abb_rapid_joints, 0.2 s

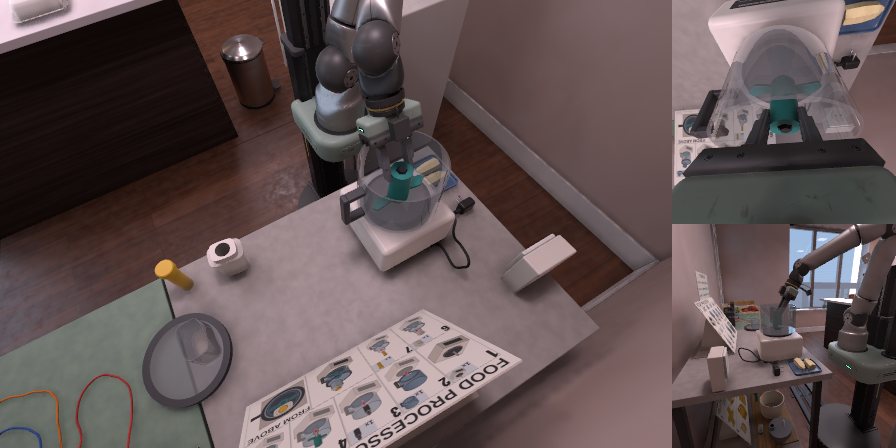R joints 78 -23 51 133 45 44 -52, 420 -70 219, 47 -1 -88, 2 100 0, 38. Torso joints 415. Base. Camera 735 -347 747, -45 19 -87, 48 88 -6
MoveAbsJ [78.0,-23.4,51.3,132.8,44.5,43.5,-51.9], vmax, fine, tool0;
g_MoveTo 38.3;
Set_torso [415.1];
Set_base [0.0,0.0,0.0];

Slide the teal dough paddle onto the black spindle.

MoveAbsJ [77.9,-22.8,51.9,133.5,44.8,42.2,-52.0], vmax, fine, tool0;
g_MoveTo 28.5;
Set_base [0.0,-0.1,0.0];
